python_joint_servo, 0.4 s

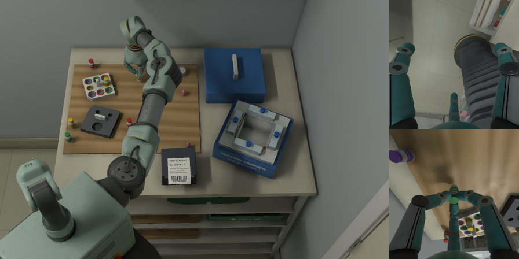R joints 98 66 -120 52 -99 87 47, 473 -650 909, 1 -2 -100, -2 100 -2, 13, tips 0 -15 146, 12 7 147, -13 7 146. L joints 106 22 -89 104 -112 114 -46, 449 56 1086, 0 0 -100, 0 -100 0, 142, tips 0 82 147, 71 -41 147, -71 -41 147. Torso joints 381. Base. Camera -449 110 2362, 34 -42 -84, -74 -67 4
right.servo_j([1.711, 1.147, -2.092, 0.915, -1.736, 1.518, 0.823])
right.gripper.move(0.013)
right.move_thumb(0.000, -0.015, 0.146)
right.move_index(0.012, 0.007, 0.147)
right.move_middle(-0.013, 0.007, 0.146)
left.servo_j([1.848, 0.392, -1.560, 1.811, -1.949, 1.984, -0.796])
left.gripper.move(0.142)
left.move_thumb(0.000, 0.082, 0.147)
left.move_index(0.071, -0.041, 0.147)
left.move_middle(-0.071, -0.041, 0.147)
torso.move(0.381)
base.move(0.000, 0.000, 0.000)

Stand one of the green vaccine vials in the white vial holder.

right.servo_j([1.797, 1.072, -2.131, 1.138, -1.764, 1.527, 0.946])
right.gripper.move(0.000)
right.move_thumb(0.000, -0.006, 0.142)
right.move_index(0.001, 0.000, 0.141)
right.move_middle(-0.002, 0.001, 0.140)
left.servo_j([1.853, 0.391, -1.559, 1.808, -1.947, 1.987, -0.799])
torso.move(0.379)
